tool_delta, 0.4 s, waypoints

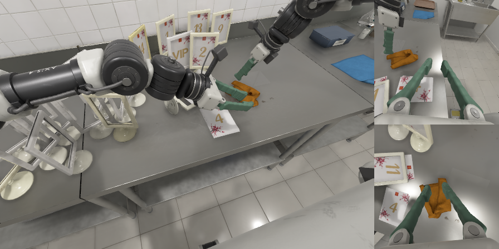R 232 428 575, -27 92 27, 71 0 70, 31. L 165 343 332, 86 47 19, 21 0 -98, 26. Camera 515, 0 81 58, 100 0 0

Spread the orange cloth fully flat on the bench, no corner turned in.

R506513572500495499503 L500500500
